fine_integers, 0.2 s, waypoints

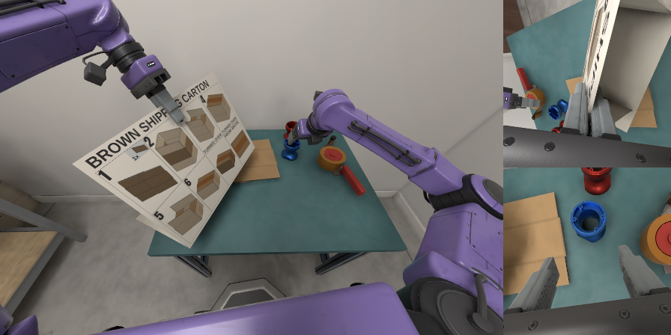R 562 -255 176, 51 -2 -86, -3 -100 1, 76. L 515 125 332, -26 -41 -87, 46 74 -49, 7. Base. Head -8 50. Camera 127 -11 572, 64 -9 -77, -14 -99 0
56180,-25532,17621,30158,-485,8278,7600,51475,12487,33248,-8081,-27941,7305,728,0,0,0,-1411,8720

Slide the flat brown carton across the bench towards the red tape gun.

59317,-22262,13057,29896,-225,9347,7600,53586,15669,33332,-3696,-29550,7730,38,0,0,-2,-1407,8718
